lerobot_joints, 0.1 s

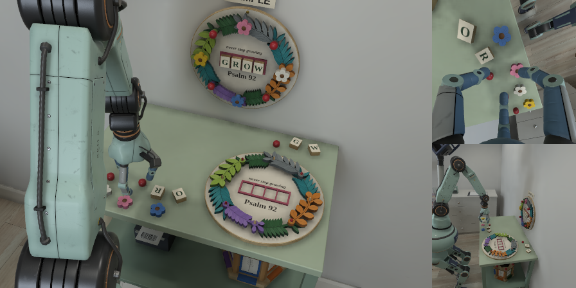R joints -16 13 130 -7 28 -104, 326 95 69, 1 -1 -100, -58 81 -1, 57, tips 0 -37 147, 32 19 146, -32 18 146. Torso joints 231. Base. Camera -280 -272 812, 72 19 -67, 29 -96 4
{"j1.pos": -15.7, "j2.pos": 12.6, "j3.pos": 129.9, "j4.pos": -6.6, "j5.pos": 28.1, "j6.pos": -104.3, "grip.pos": 40, "thumb_x.pos": 0.0, "thumb_y.pos": -36.6, "thumb_z.pos": 146.6, "index_x.pos": 31.7, "index_y.pos": 18.6, "index_z.pos": 146.1, "middle_x.pos": -31.6, "middle_y.pos": 18.1, "middle_z.pos": 146.4, "t1.pos": 231.0, "forward.pos": 0.0, "left.pos": 0.0, "turn_left.pos": 0.0}

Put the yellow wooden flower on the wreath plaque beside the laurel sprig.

{"j1.pos": -24.3, "j2.pos": 15.1, "j3.pos": 127.7, "j4.pos": -8.1, "j5.pos": 28.3, "j6.pos": -95.9, "grip.pos": 40, "thumb_x.pos": 0.0, "thumb_y.pos": -36.7, "thumb_z.pos": 146.1, "index_x.pos": 31.8, "index_y.pos": 18.7, "index_z.pos": 146.1, "middle_x.pos": -31.2, "middle_y.pos": 18.6, "middle_z.pos": 146.4, "t1.pos": 231.0, "forward.pos": -0.1, "left.pos": 0.1, "turn_left.pos": 0.0}
